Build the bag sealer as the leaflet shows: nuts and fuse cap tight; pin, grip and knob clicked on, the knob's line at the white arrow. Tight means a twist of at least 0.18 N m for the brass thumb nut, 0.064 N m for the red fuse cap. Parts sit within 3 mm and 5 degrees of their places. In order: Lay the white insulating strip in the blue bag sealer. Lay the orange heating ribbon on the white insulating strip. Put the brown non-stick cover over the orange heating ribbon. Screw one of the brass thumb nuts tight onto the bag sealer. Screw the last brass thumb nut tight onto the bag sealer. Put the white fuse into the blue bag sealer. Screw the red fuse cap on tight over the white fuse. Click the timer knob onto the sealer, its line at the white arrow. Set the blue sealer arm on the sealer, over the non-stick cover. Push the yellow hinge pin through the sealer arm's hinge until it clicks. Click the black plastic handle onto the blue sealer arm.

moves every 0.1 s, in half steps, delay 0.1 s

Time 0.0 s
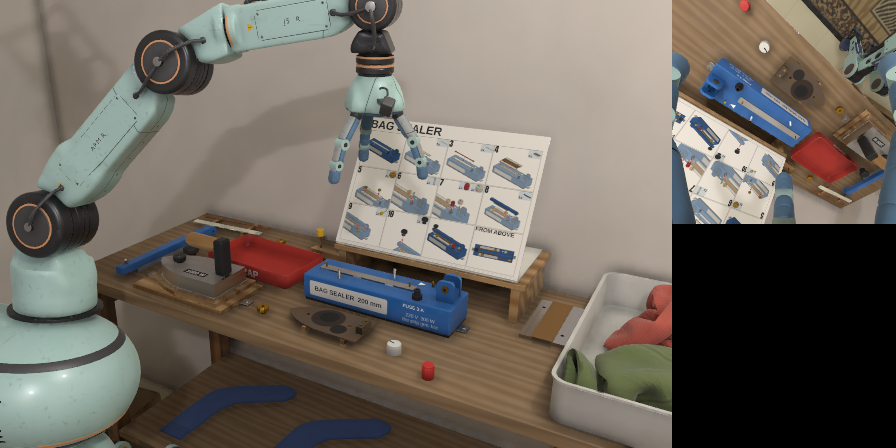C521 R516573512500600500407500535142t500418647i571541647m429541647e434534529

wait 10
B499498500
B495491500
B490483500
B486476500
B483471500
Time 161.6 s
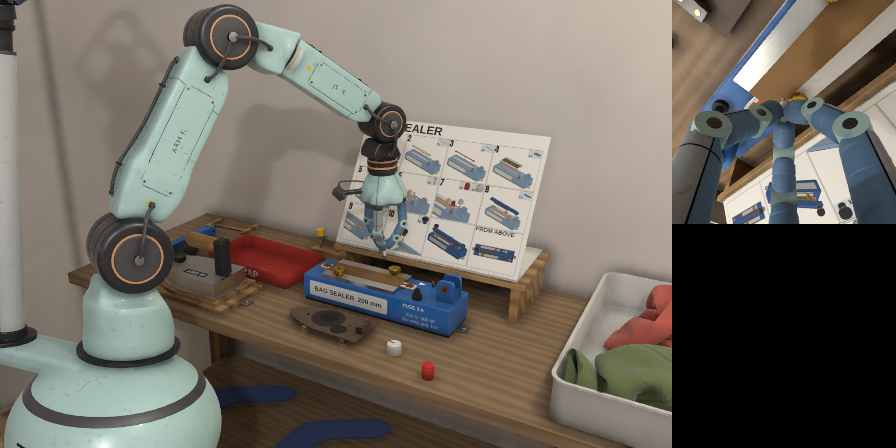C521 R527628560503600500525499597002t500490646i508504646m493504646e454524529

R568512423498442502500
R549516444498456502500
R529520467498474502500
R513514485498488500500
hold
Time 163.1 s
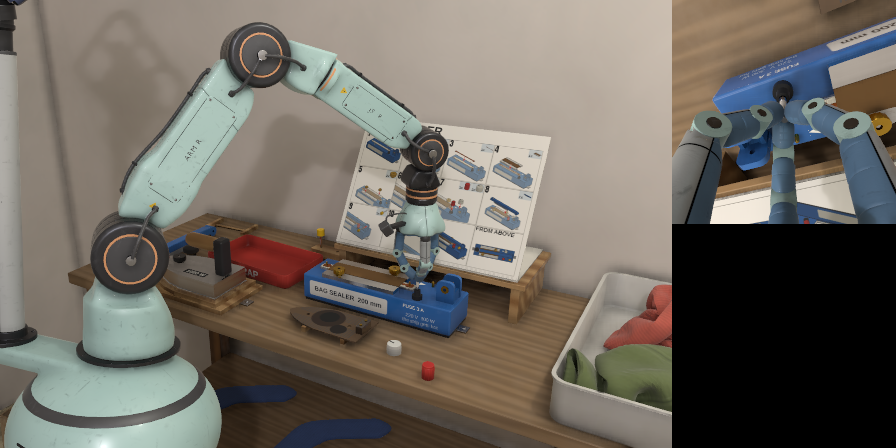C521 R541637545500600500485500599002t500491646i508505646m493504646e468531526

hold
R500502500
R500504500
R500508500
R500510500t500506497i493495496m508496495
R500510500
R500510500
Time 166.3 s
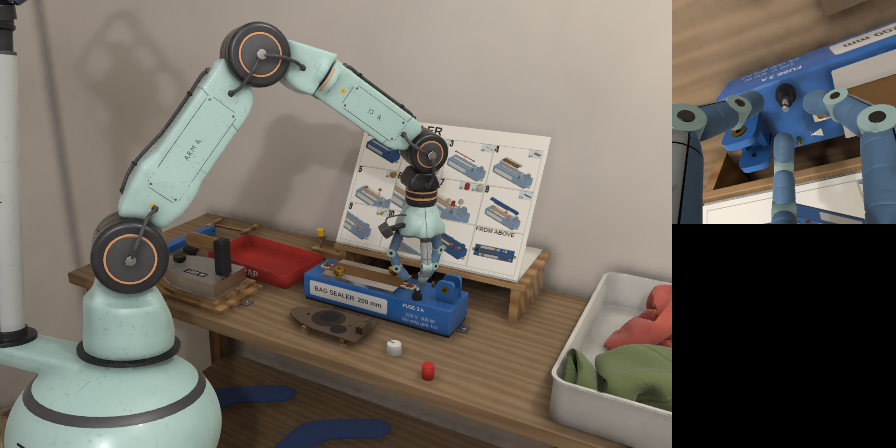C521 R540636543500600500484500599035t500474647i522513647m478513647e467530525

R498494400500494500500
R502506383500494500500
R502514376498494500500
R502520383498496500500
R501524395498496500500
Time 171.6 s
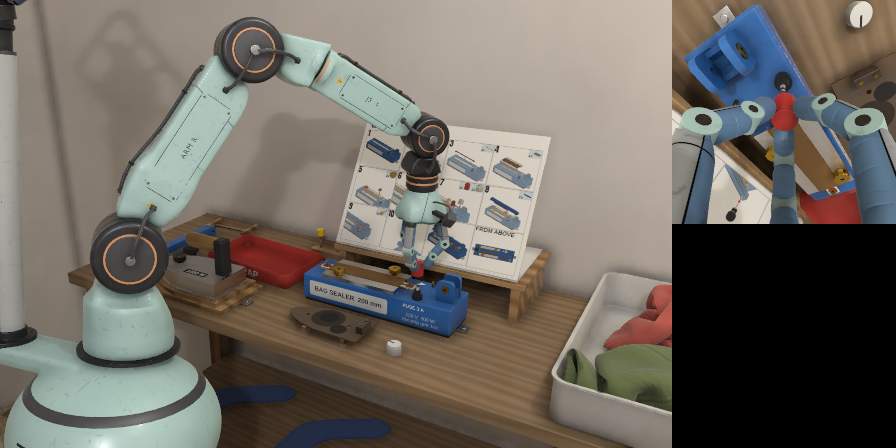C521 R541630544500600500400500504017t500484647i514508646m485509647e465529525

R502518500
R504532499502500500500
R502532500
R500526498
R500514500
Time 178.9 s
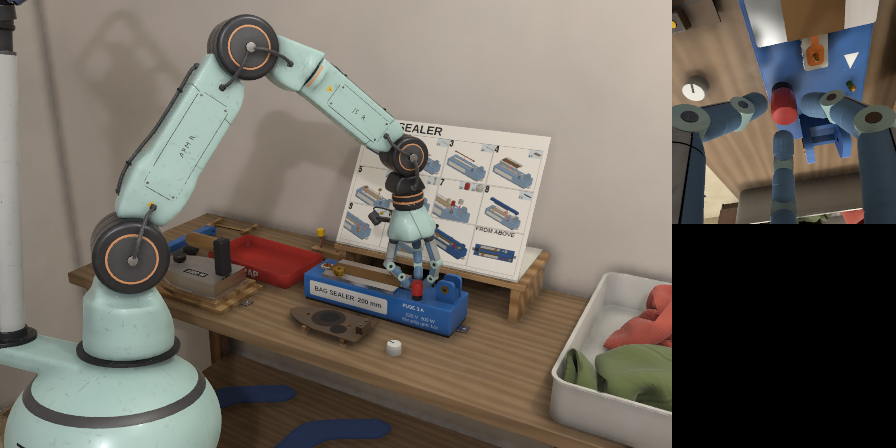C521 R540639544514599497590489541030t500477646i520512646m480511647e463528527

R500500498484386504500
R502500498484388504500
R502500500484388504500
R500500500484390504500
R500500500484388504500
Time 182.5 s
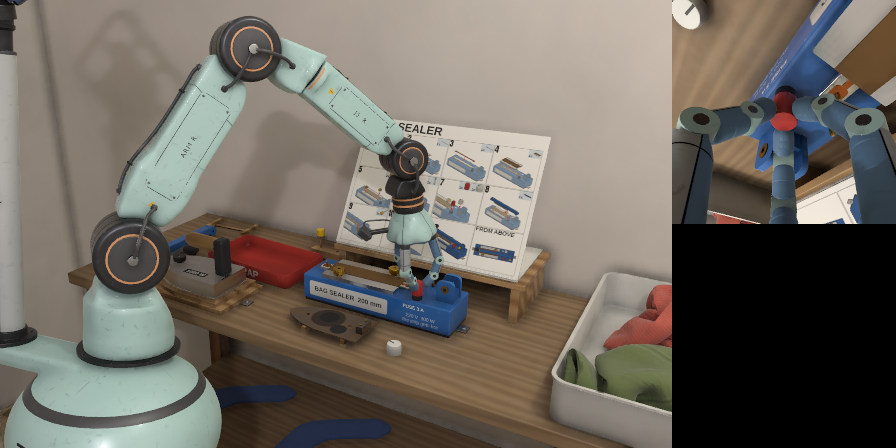C521 R540641544513599496553496585017t500485645i514508646m484509647e464529527

R500500502516610496500
R500500502516610496500
R500500502515610494500
R500500502515610494500
R502500500516610496500
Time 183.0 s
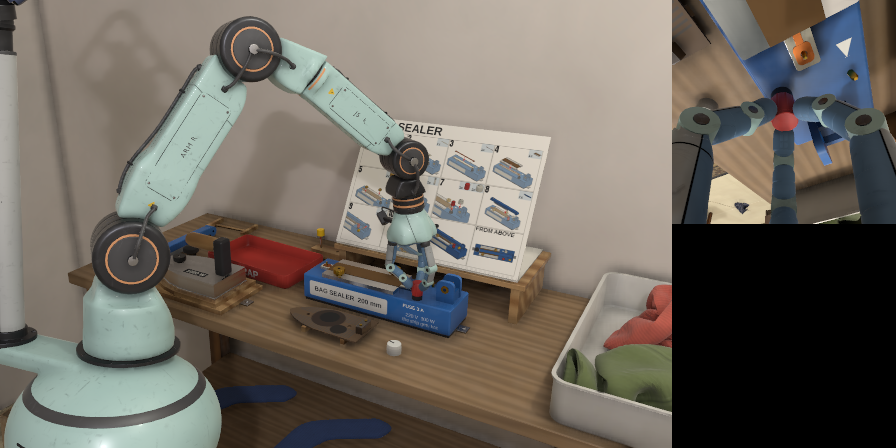C521 R540641545513599497599486496017t500485645i514509646m484509647e464529527

R502500500514610497500t500508497m515491492
R502500500514610497500
R502500500515610494500
R502500500515610494500
R500500500516610496500
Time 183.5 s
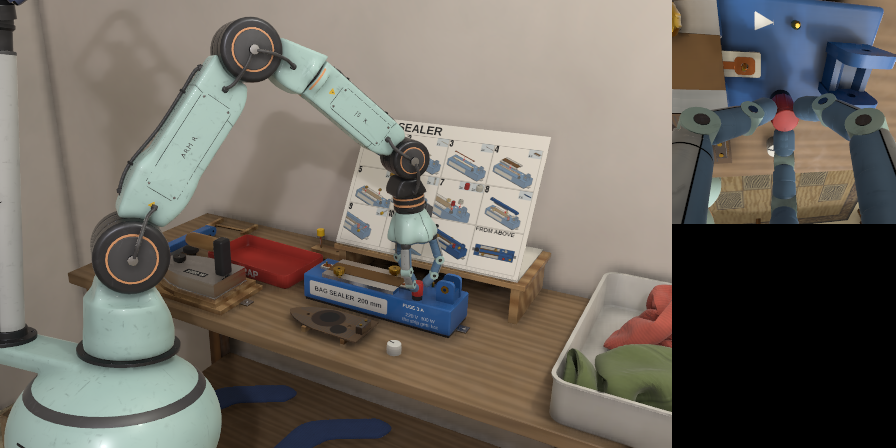C521 R540641545513599497546491412017t500485646i514509646m485509647e464529527

R502500500516610496500
R502500500514610497500
R500500500514610497500
R500502500513606495500
R502500500511586495500m513492493
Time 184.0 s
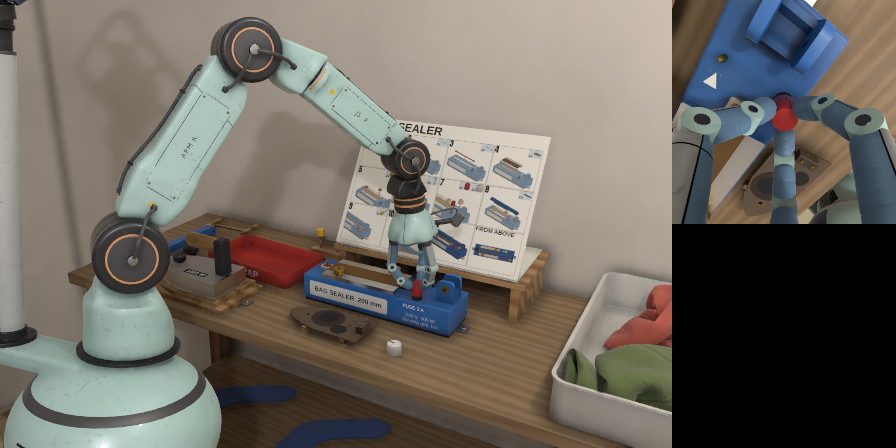C521 R541641545513599497447504415017t500484646i514508646m485509646e464529527

R502500500508558498500
R500502500504532499500
hold
hold
Rt500508496i488495494m511493494
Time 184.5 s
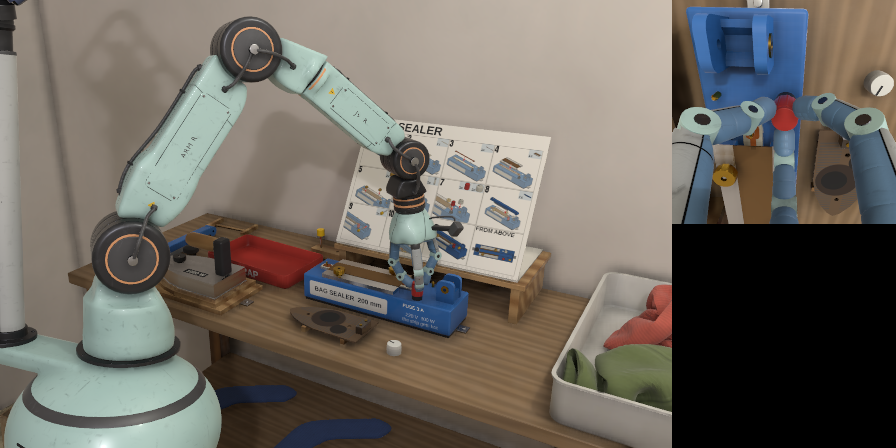C521 R541641544514599497414510450017t500484646i515508646m485509646e464529527

Rt500504498i493497497m506496497
R502500500500498500500t500502499i497499499m502498499
R502500500500494500500t500499500i501500500m499500500
R500500500498486500500t500497500i503501500m498501500
R500496502496472501500t500495500i504502500m496502500
R500494502492438502500m497502500
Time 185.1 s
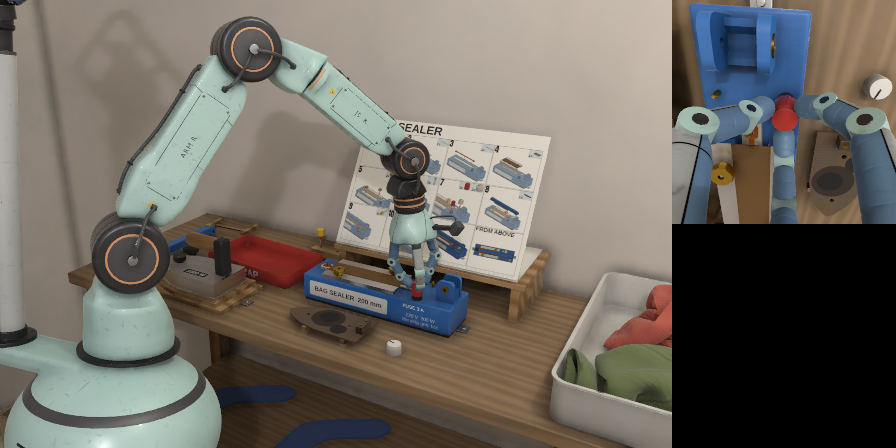C521 R541641544513599497417510445021t500482646i516509647m483509647e464529527

R500492500486404503500
R500494500484390504500t500498500
R498498500484386504500i501501500
R498502500484384504500
R498502500484384504500
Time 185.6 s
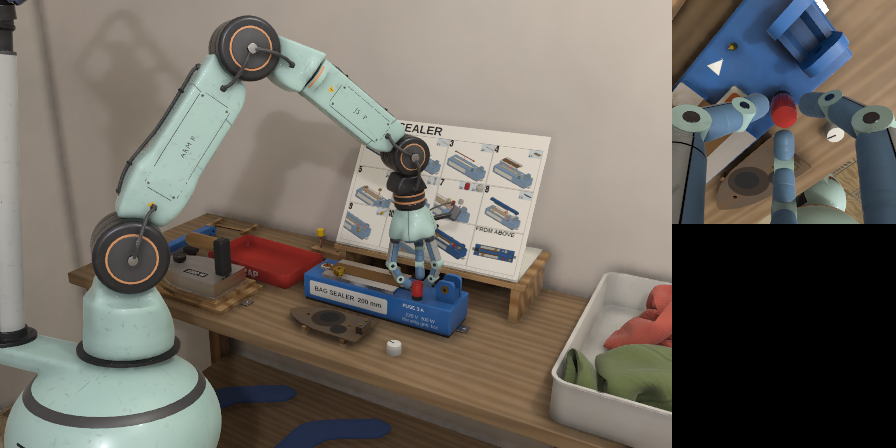C521 R541639545514599496486498401028t500478646i519511647m480511647e463529527

R500500500484386504500
R500500500484386504500
R500500500485386506500
R498500500485386506500
R500500498484386504500
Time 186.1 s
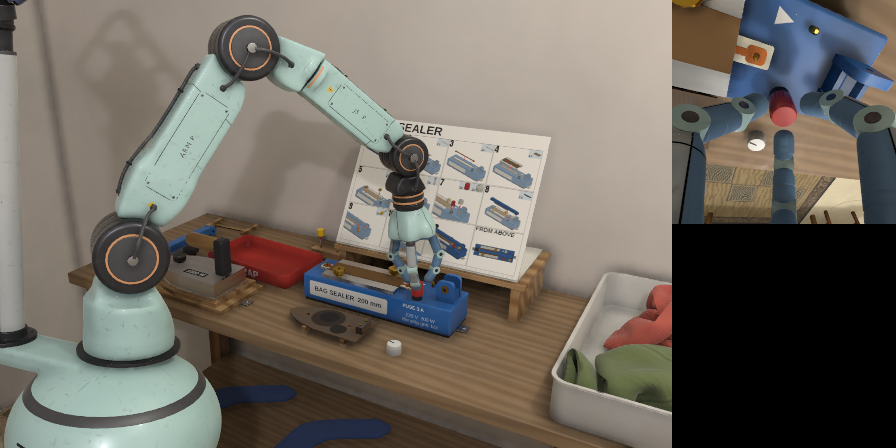C521 R540640545514599497581487443029t500478646i520511647m480511647e463529527

R500500498484386504500
R500500498484386504500
R500502500486390503500
R500506500488406503500
R500510498490428502500
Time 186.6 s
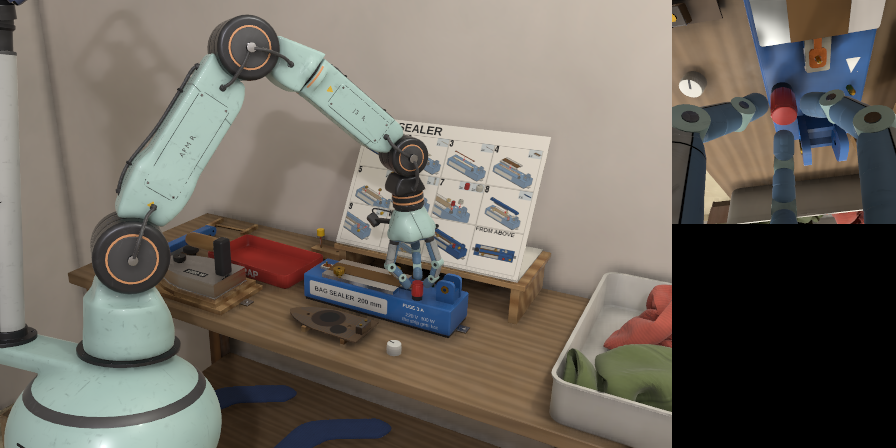C521 R540640544514599497588489545029t500478646i520511647m480511647e463528527

R500508498494460501500
R500502500
hold
hold
Rt500504501i495497500m504499501
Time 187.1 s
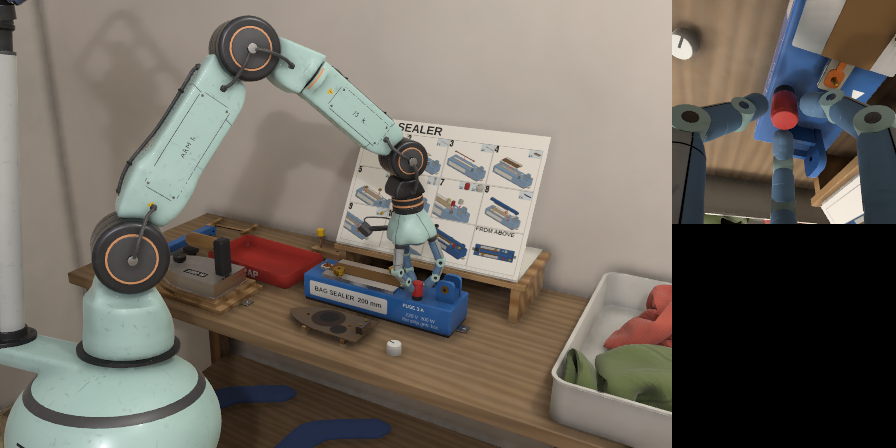C521 R540641544514599497569493572029t500478646i520511647m481510646e464529527

Rm504499500
R500502500500504500500t500505500m504498500
R500500500500506500500t500506500i495497500m505497500
R500500500500508502500t500506500i499500500m501500500
R500500500502512500500t500504498i494497497m506496497
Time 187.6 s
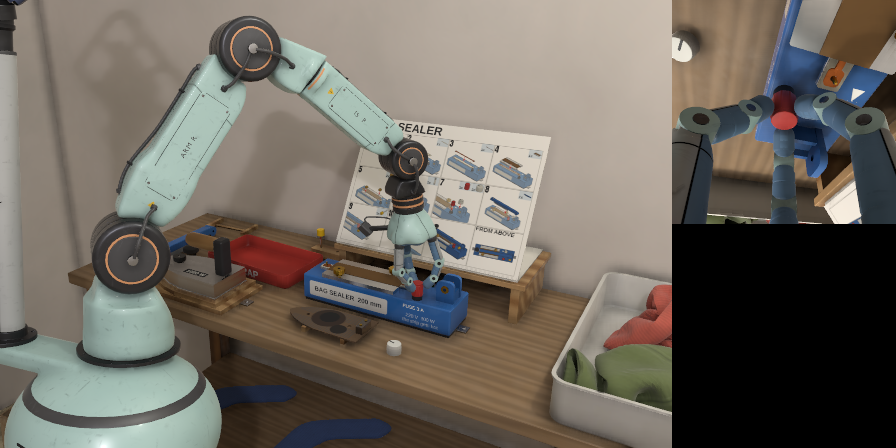C521 R540641544514599497571493570020t500483647i516509647m484509648e464529527

R500502500504520499500t500512493i483491490m517490490
R500500500504532499500t500519488i474486482m525485482
R500500500506542499500t500520488i473485481m526484481
R500500502506548499500t500517491i476488485m523486485
R500498502508552498500t500512493i480492489m518489489
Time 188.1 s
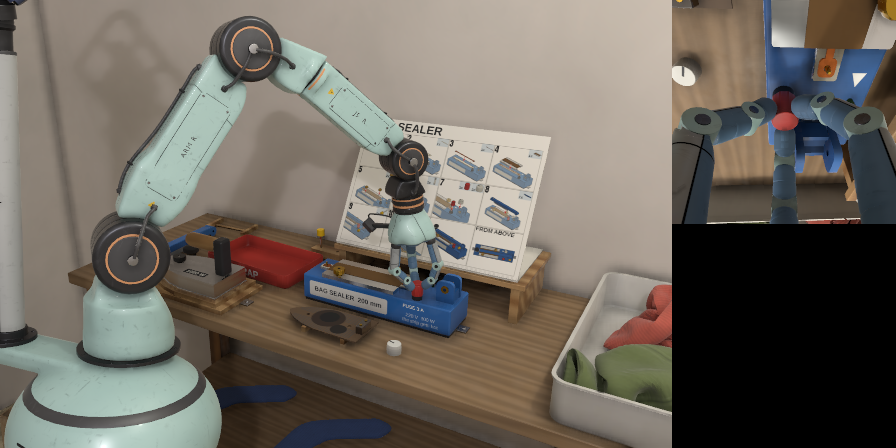C521 R540641544514599497588489547016t500485646i515506646m486509646e464529527

R500500502508552498500
R500500500508552498500i480493489
R500500500508552498500
R500500502508552498500
R500498502506552499500t500513494i479493489m517488490
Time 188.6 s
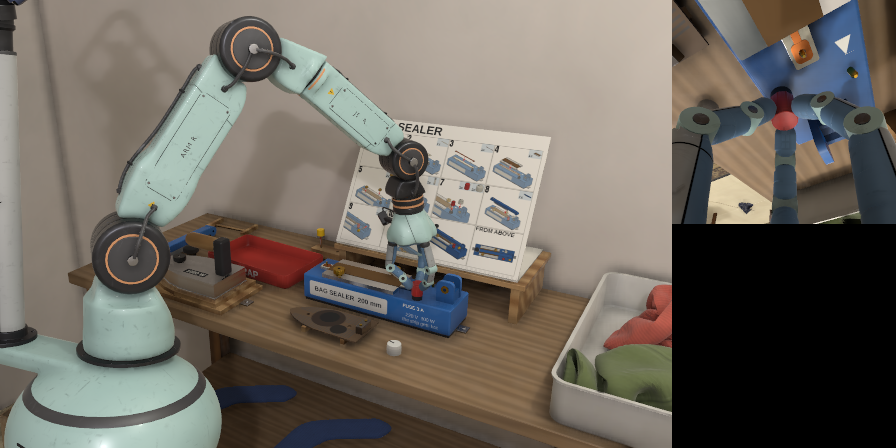C521 R540641544514599497599486499017t500484645i515507646m486510646e464529527

R500498502508552498500t500514493i477493487m517486488
R500500502508552498500t500516492i474491485m519484487
R500498502508552498500t500518490i472490482m521483484
R500498502508550498500t500519490i471490481m522482484
R500498502506538499500i470490481
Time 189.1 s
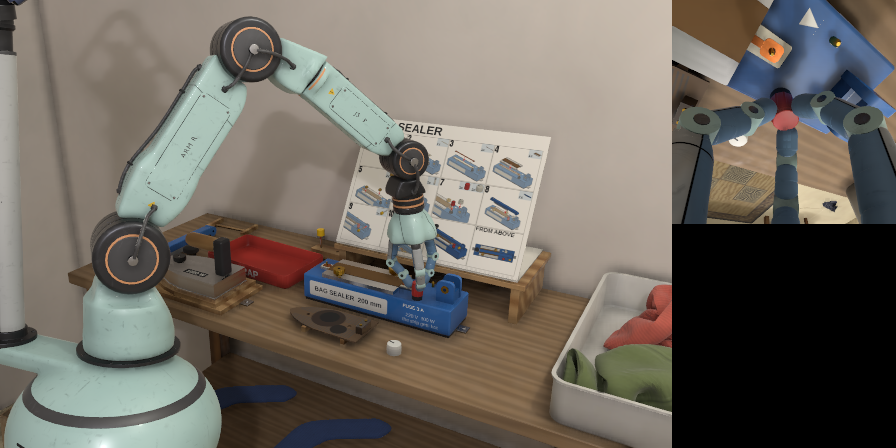C521 R540641544513599497587487452016t500485645i516506646m488511645e464529527

R500498502504526499500i470491481m520480484
R500500500498492500500i469493480
R500500500498482500500i468493480m518478484
hold
Rt501518490i468493480m518478484
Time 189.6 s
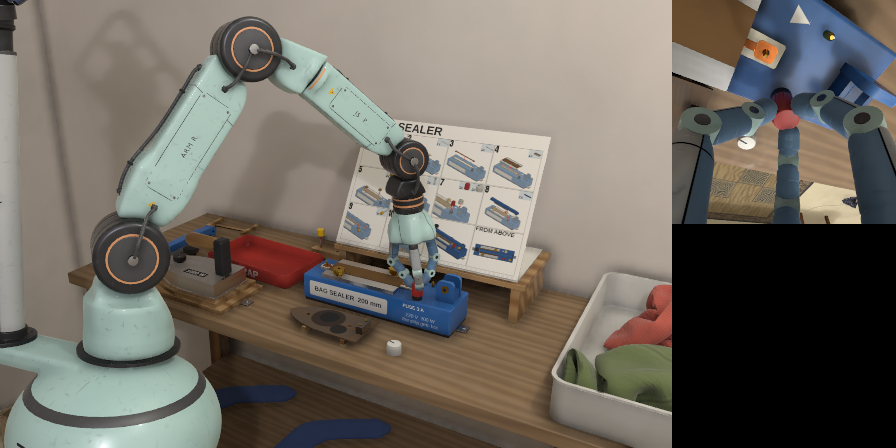C521 R540641544513599496583487446016t500485645i516506646m489511645e464529527

hold
Rt500511495i479496490m512486492
Rt500502499i496499499m502498499
Rt500498500i501501500m499501500
Rt500496500i503502500m497501500
Rt500492500i506505499m492502500
Rt500488500i509508499m487503500
Ri507507500m488503501
Rt500495501i503504500m493501501
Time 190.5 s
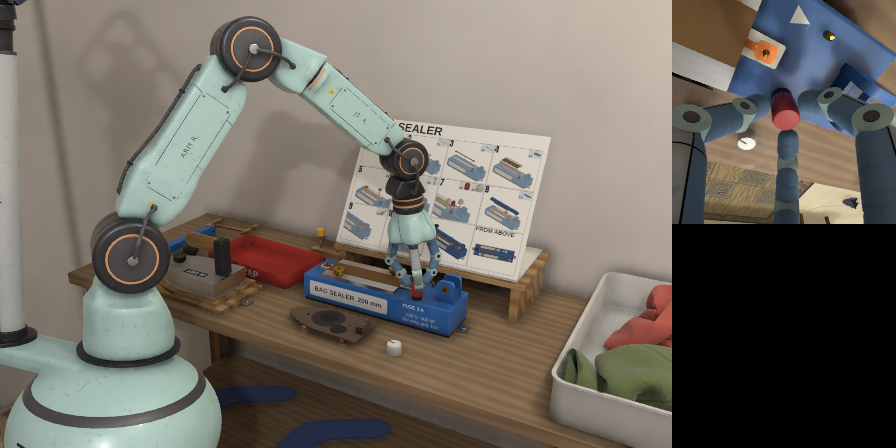C521 R540641544513599497583487446031t500477646i522510646m482514645e464529527

hold
Rt500500501
hold
hold
R500490500
R498472498500496500500
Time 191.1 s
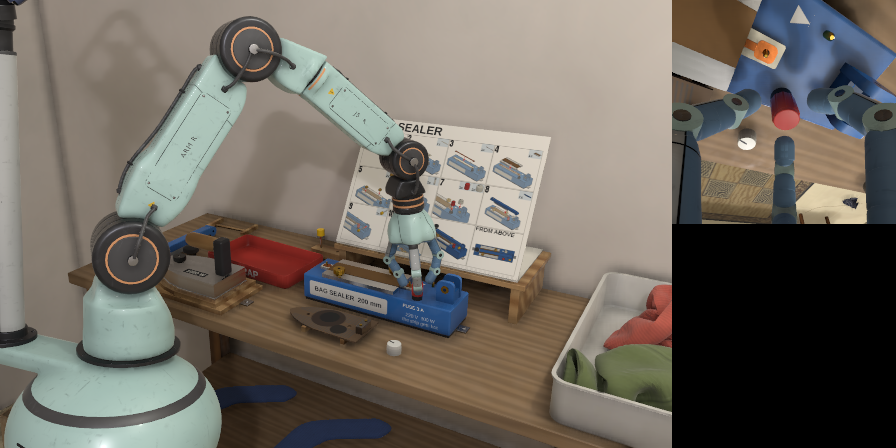C521 R540641544513599497583487446042t500471647i525514646m475515646e464529527

R492462494498488502500
R487466487497474505500
R481476478497458505500
R475486465497442507500
R475496454495432507500
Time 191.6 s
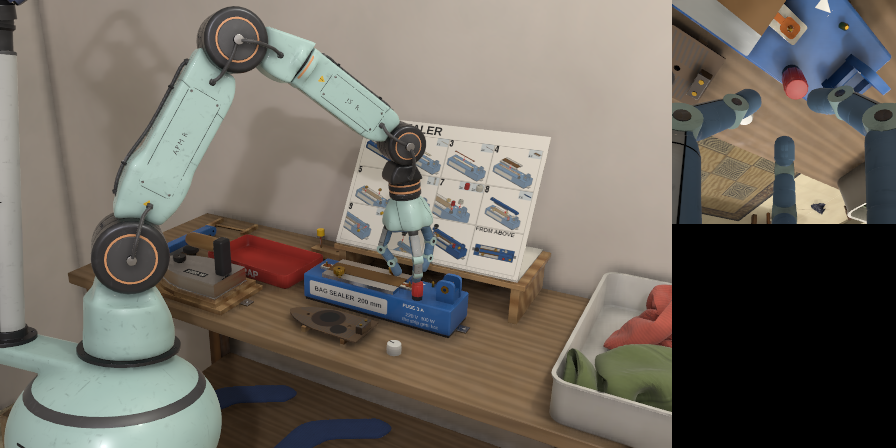C521 R536633541511599498594489468042t500471647i525514646m475515646e459525524

R474508451496424509500
R474516451496422509500
R476524450496422509500
R477528452498426509500
R480532457497434507500
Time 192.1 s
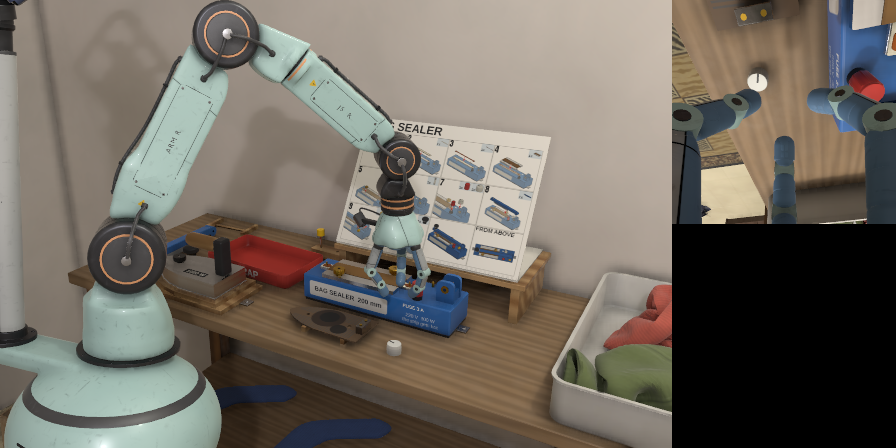C521 R529637527504600500592497538042t500471647i525514646m475515646e457523520

R484534467499448504500
R489536480499468504500
R496532491498486502500
R497518497
hold
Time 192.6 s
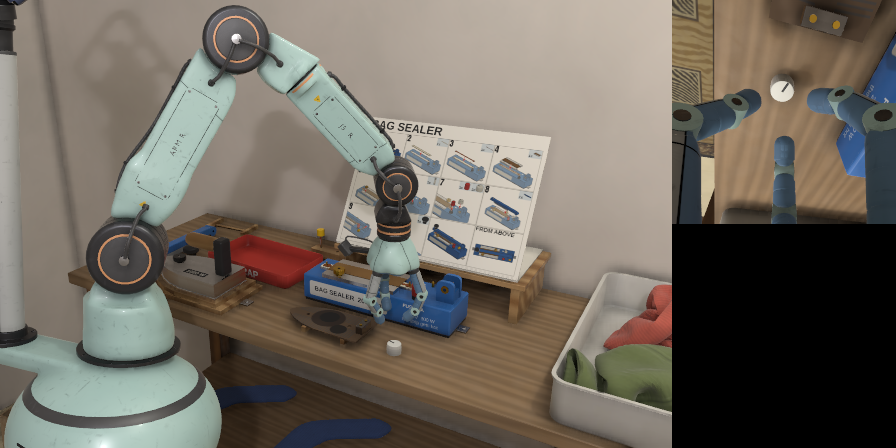C521 R526646521500600500574500567042t500471647i525514646m475515646e461525518

hold
hold
R510518500500504500500
R516538496500508500500
R512556497500506500500
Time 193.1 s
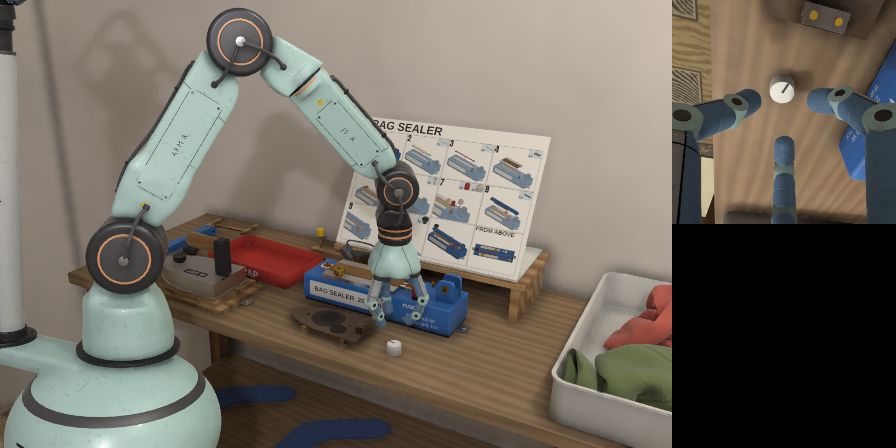C521 R527648521500600500576500565042t500471647i525514646m475515646e463526519

R504562499
R498550500
R498534500
R500518500
hold
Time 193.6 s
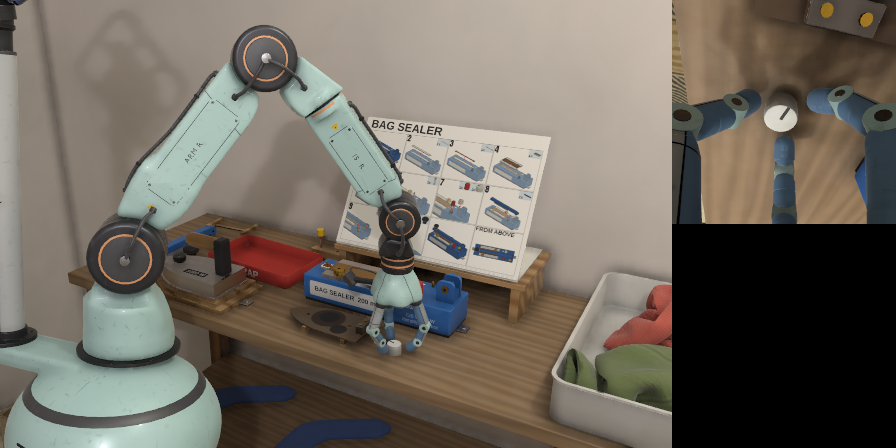C521 R528661520500600500577500564042t500471647i525514646m475515646e472532520

hold
Rt500506499i496498500m504498500
hold
Rt500506500i496498500m504498500
Rt500504500i496498500m504497500
Rt500504500i496498500
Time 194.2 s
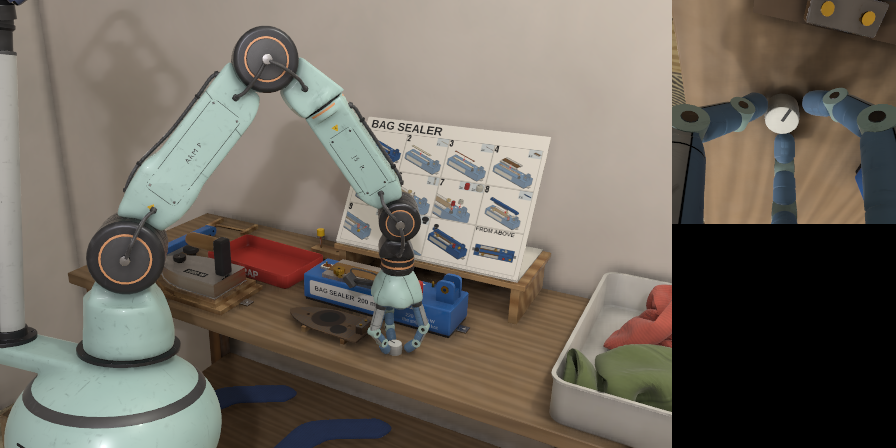C521 R528661520500600500577500564032t500478646i522512646m478513646e472532520

Rt500505500i496498500m503497500
Ri496498500m504498500
Rt500502500i496498500m504498500
Rt500503499i496498499m504498499
Rt500509496i489493494m511493494
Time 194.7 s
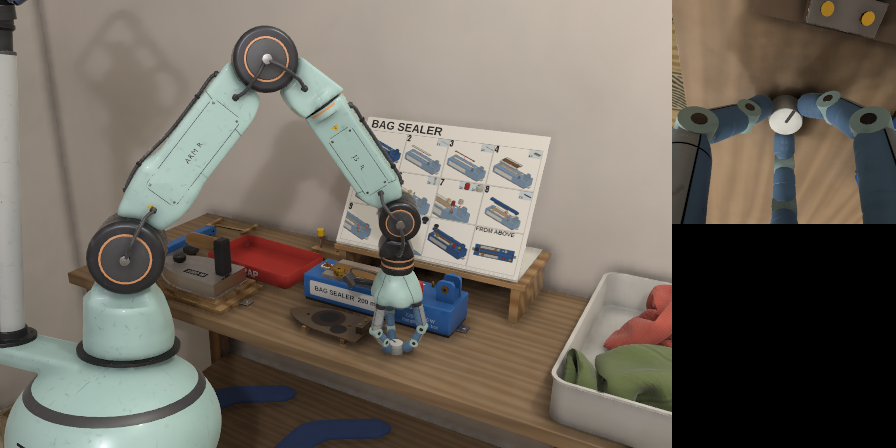C521 R528661520500600500577500564024t500481647i518510647m481511647e472532520

Rt500515492i482489489m518489489
Rt500516492i480489488m520488488
Rm519489489
hold
hold
R500486500m518488489
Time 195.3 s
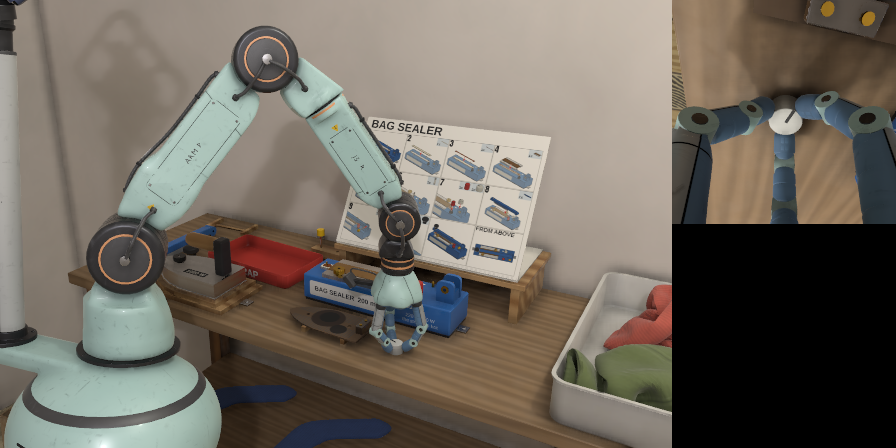C521 R528661520500600500577500564021t500483646i517509646m483510646e472532520

R500470502
R504450509500498500500
R511436520500494500500
R519422539500490500500
R528412557500484500500
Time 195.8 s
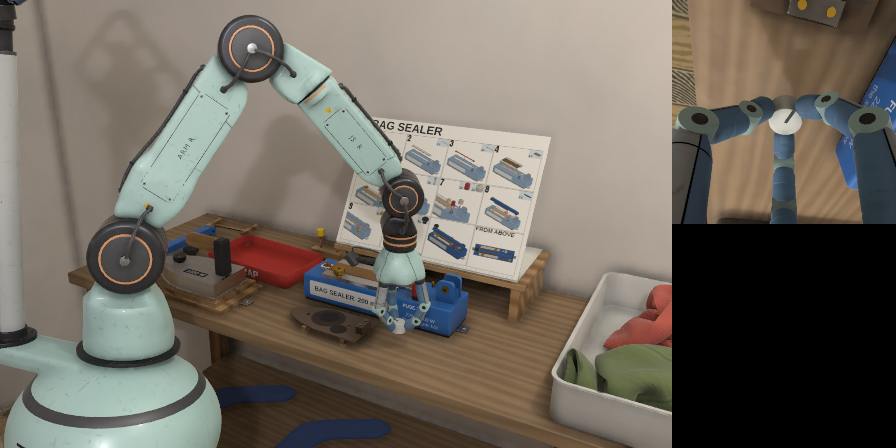C521 R530649524500600500575500566021t500483646i516509646m483510646e467528520

R535414570500482500500
R538424577500480500500
R545450588500478500500
R551478595500478500500
R553506588502480500500
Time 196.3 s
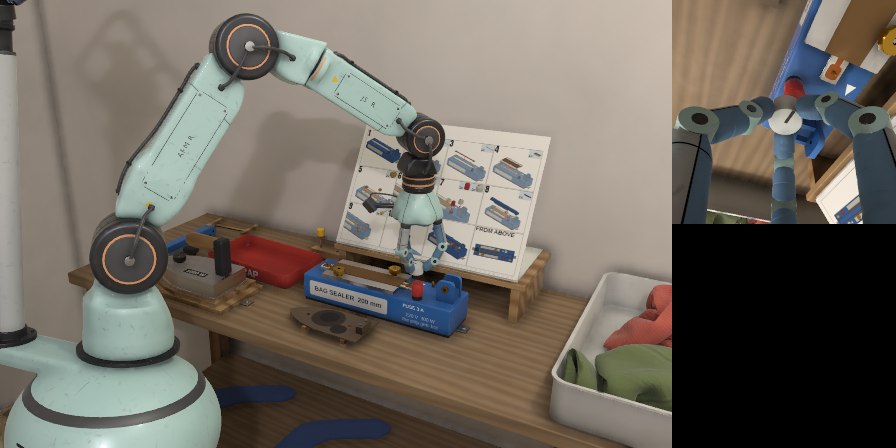C521 R540630545501600499561500579021t500483646i516509646m483510646e464528524

R552528572502482500500
R537536543502488500500
R519536520502494500500
R508522506
hold
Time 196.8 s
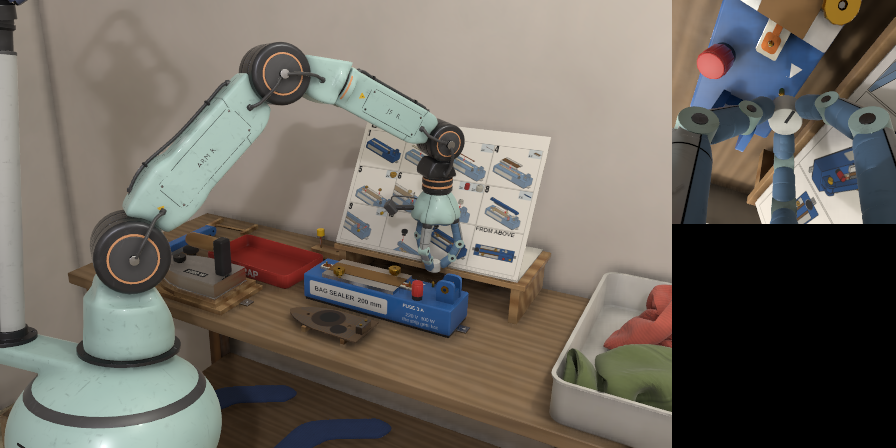C521 R550637558500600500552500586021t500483646i516509646m483510646e475539531

hold
hold
R499514496
R498526492500502500500
R499526494
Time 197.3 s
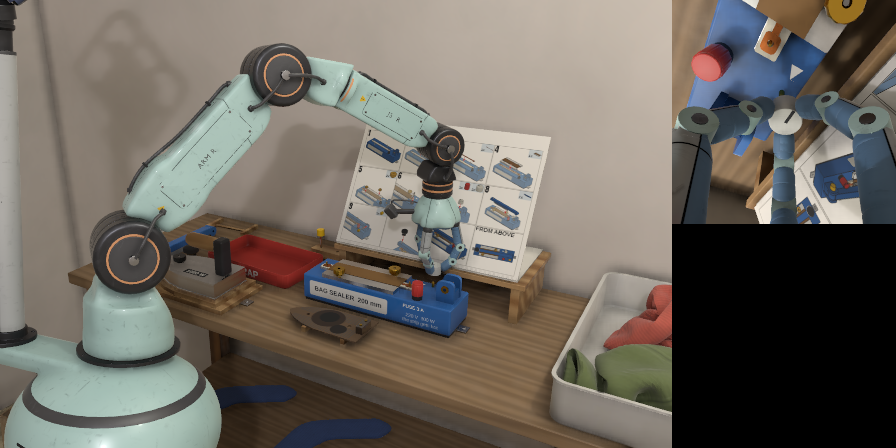C521 R550639558501600500552500585021t500483646i516509646m483510646e475540532

R499520496
R500510498
hold
hold
R500502502
R500506502
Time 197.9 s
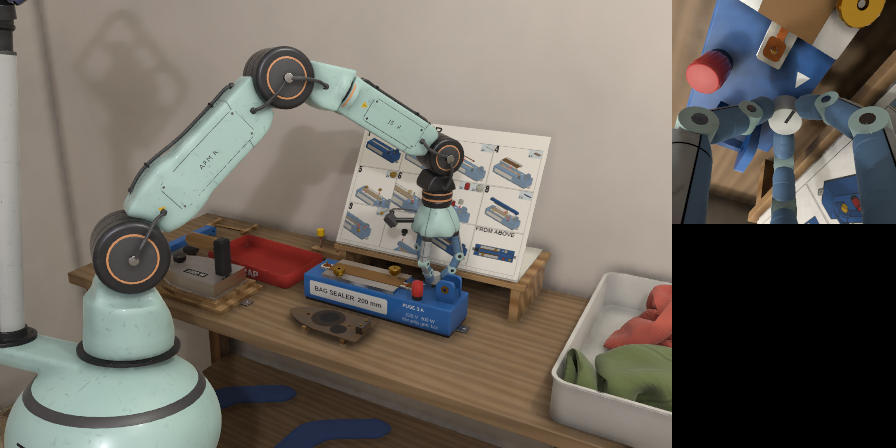C521 R550642557500600500553500585021t500483646i516509646m483510646e477541532

R500508502
R500508500
R500508500
R500510500
R500508500
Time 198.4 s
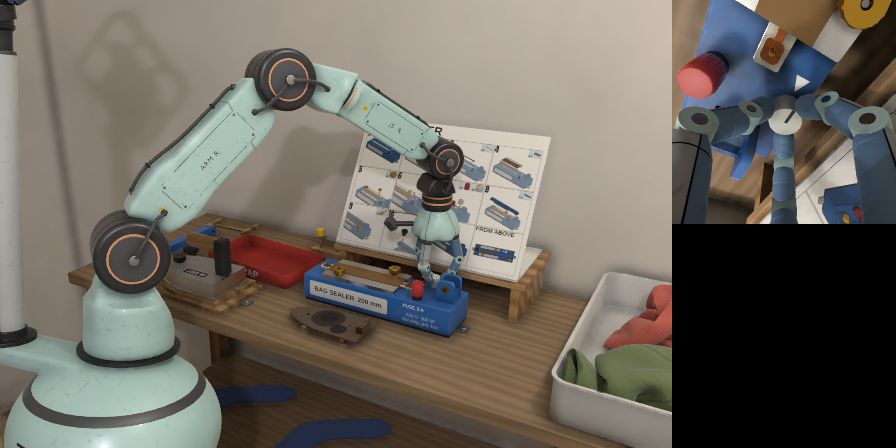C521 R550645557500600500553500585021t500483646i516509646m483510646e477542532

hold
hold
Rt500511495i485493493m514490493
Rt500504499i495498498m505497498
Rt500499500i501500500m499501500
Rt500497500i503501500m497502500
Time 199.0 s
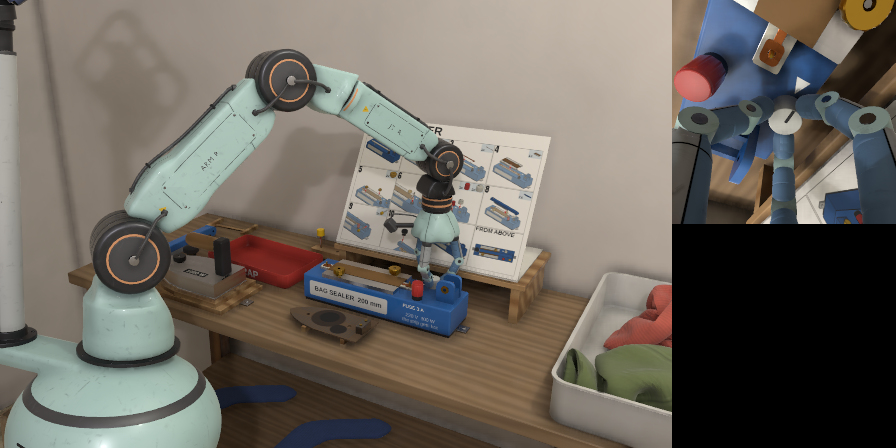C521 R550645557500600500553500585022t500482646i517510646m482510646e477542532

Rt500496500i504502500m497502500
hold
Rt500497500i501501500m499500500
Rt500497500i501501500
hold
Rt500498500
